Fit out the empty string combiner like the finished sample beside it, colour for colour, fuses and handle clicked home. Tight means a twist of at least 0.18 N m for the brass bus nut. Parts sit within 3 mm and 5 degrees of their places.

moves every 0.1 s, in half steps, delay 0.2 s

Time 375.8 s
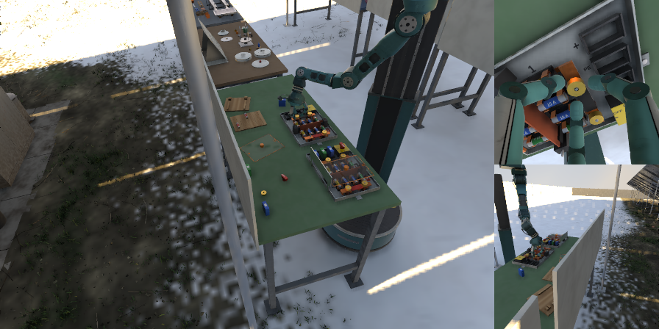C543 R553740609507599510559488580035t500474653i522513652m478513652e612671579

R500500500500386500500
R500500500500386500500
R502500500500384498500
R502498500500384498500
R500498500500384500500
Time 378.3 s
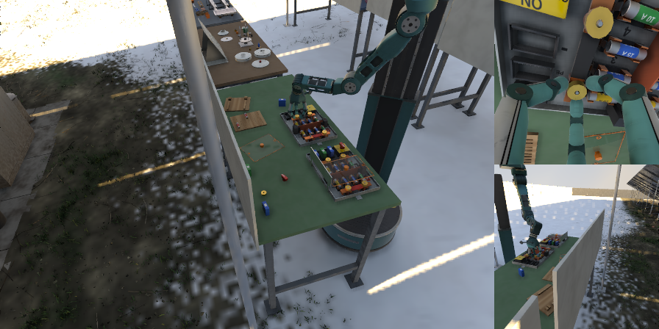C543 R553741610500599488499488401025t500480653i519511653m482510653e612674569

Rt500508497m511494495
Rt500508497m511494495
R500498500498518500500i490494495
R500500498498560500500m511493494
R500500498498600500500t500508496
R500500498500616500500t500509496i489494495m512493494
R500498496500620500500t500511495i487493493m514492492
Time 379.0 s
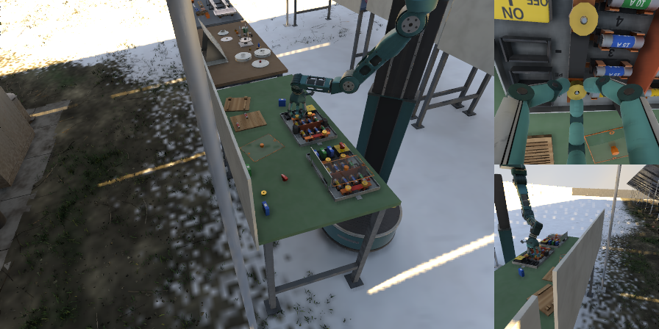C543 R553741610496599488472487405020t500482652i516509652m484509652e610672570

R500498496500618500500t500512495i486492493m515491492
R500498496498618500500i486492492
R498498496498620500500
R498498498498620500500m516491491
R498498498498618500500
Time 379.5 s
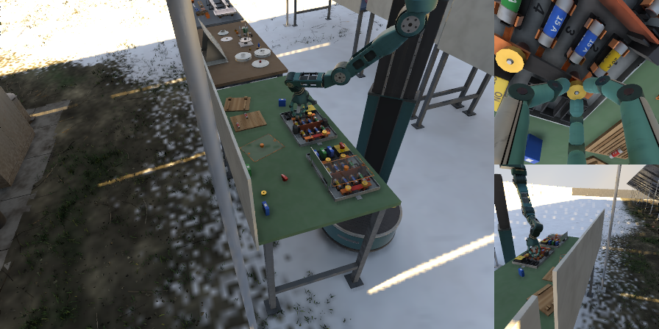C543 R553741610487599498403487478019t500482652i516509652m484509652e600664576

R498498498498618500500
R498498498498618500500
R496498498498618500500
R496498498500618502500
R496498500500620502500
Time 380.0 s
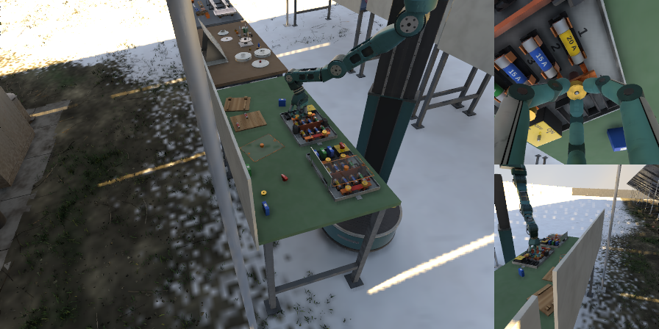C543 R553741610492599509434488574019t500482652i516509651m484509652e598658583

R496498500500620502500
R498498500500618502500
R498498500500618502500
R498498502500618500500
R498498502500618500500
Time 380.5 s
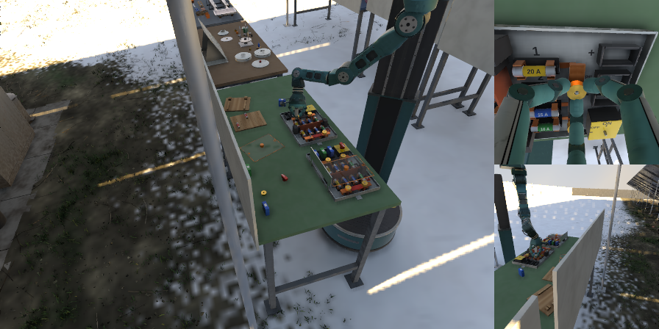C543 R553741609504599512532487594019t500482652i516509651m484509652e607666581

R498498502500618500500
R500498502500618502500
R500498502500618500500
R500498500500616500500
R500498500502600500500
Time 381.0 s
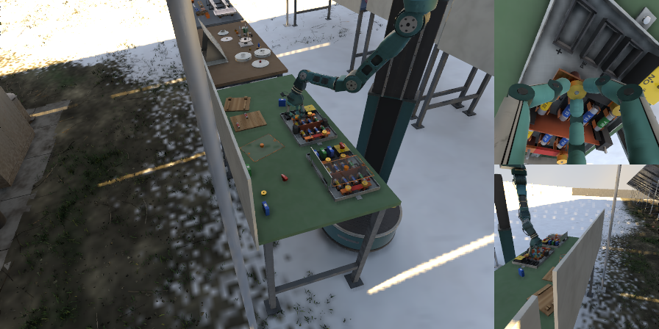C543 R553742610512599501598488518019t500482652i516509651m484509652e616674574

R500498500502560500500
R500498500500522500500
hold
R500498500500500500500
R500496500500494500500t500508497i491495496m510493495
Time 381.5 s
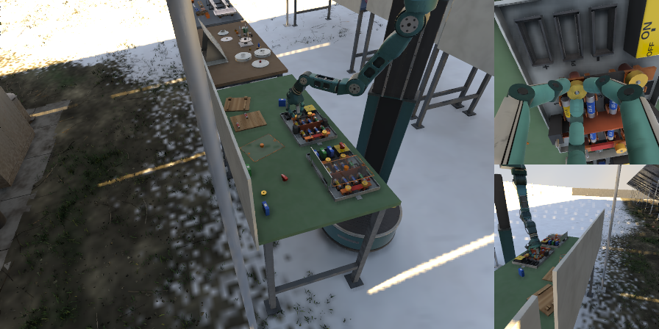C543 R553742610511599495591488461019t500482652i516509651m484509652e618677570

R500490498500482500500t500502499i498499499m503498499
R500488498500460500500t500499500i501500500m499500500
R500490498500426500500t500499500i501500500m499501500
R502498498500398498500t500498500i502501500m498501500
R502502498500386500500t500497500i503502500m497502500
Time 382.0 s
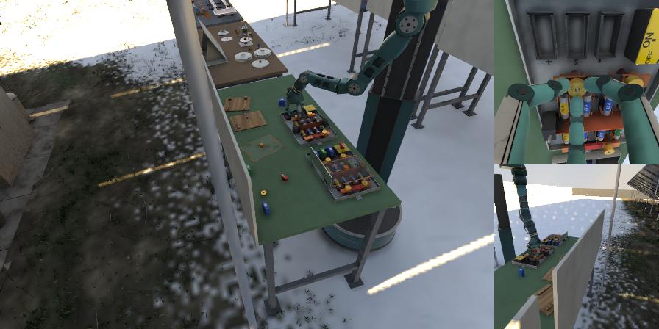C543 R553740610511599498597488480021t500481652i517510652m484509652e619676571

R500502498500384500500t500493500i505503500m494503500
R500500498500386500500
R500498500500386500500
R502500500500384500500i502501500m498501500
R502500500498384500500
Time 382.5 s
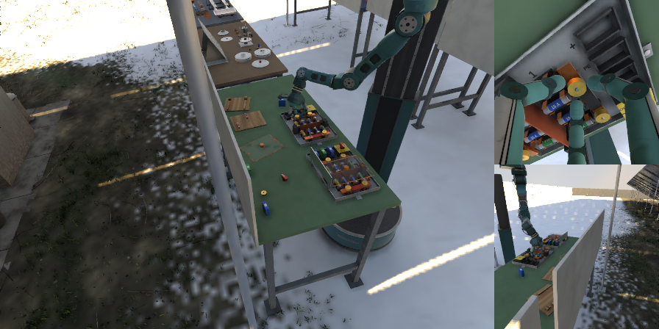C543 R553740609508599509569487572034t500474652i521512652m478512652e614672577

R502500500498384500500
R500498500500386500500
R500500500500386500500
R500500500500386500500
R502500500500386500500
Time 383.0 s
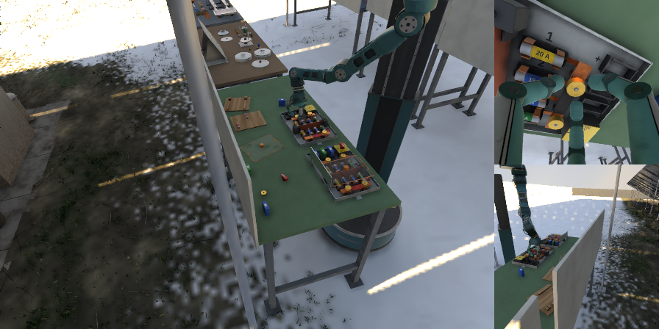C543 R553740610496599512474488596036t500473652i523513652m477513652e604663583

R502498500500386500500
R500498500500384500500
R500500500500384500500
R500504500502384500500
R498504500502386500500
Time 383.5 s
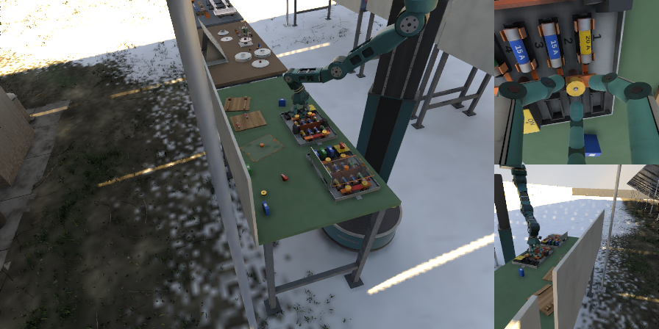C543 R553740610488599503404487527036t500473652i523513652m477513652e597659582

R500508500502386500500
R500508500502398500500
R502506500500440498500
R500502500500478500500
R500500500500498500500
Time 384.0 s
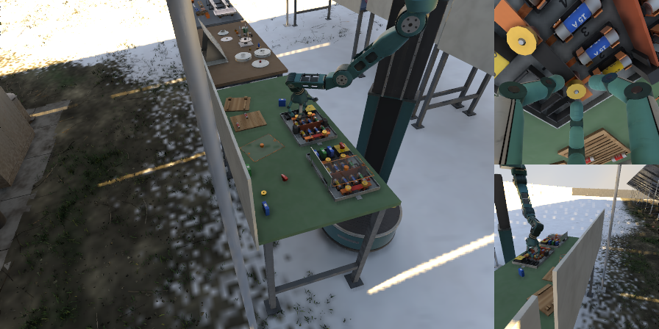C543 R553741610490599492423487437036t500474652i523513652m477513652e602666575

hold
hold
Rt500503500i498499500m503498500
Rt500504500i497498500m504498500
Rt500504500m504498500
Rt500504500i497498500m504498500
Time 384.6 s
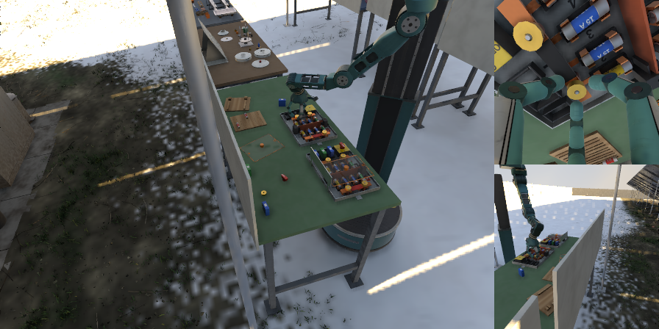C543 R553741610491599492425488435035t500474652i523513652m478513652e603667574

Rt500504500i497498500m504498500
R500500500
Rt500499500m501500500
Rt500504498i496497498m506497497
Rt500506497i493496497m508495496
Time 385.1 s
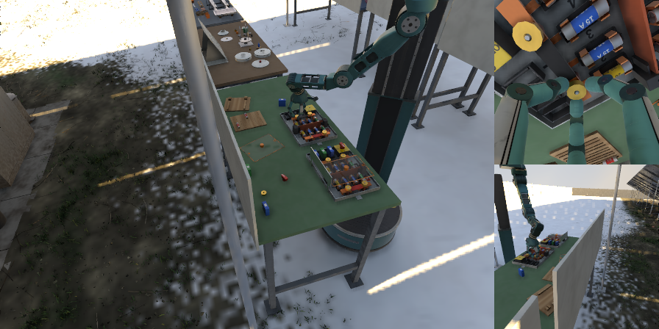C543 R553742610491599492425488435024t500480652i518510652m483510653e603667574

Ri494497497
R500500500500514500500t500506498i494496497m508495496
R500498498500556500500t500507497i492495496m510494495
R500498498502596500500
R500498496500616500500t500508497
R500498498500618500500t500509496i490494495m512493494
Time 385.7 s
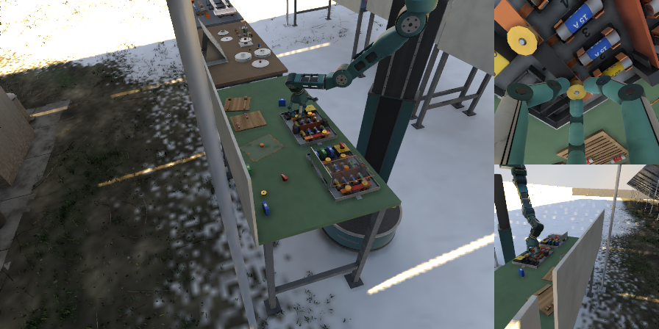C543 R553742610489599493416487448020t500481652i516509651m484509652e601665575

R498498498500618500500t500511495i489493494m514492492
R498498498500620500500i488493493
R498498498500620502500
R498498498500618502500
R498498498500618502500i488493494
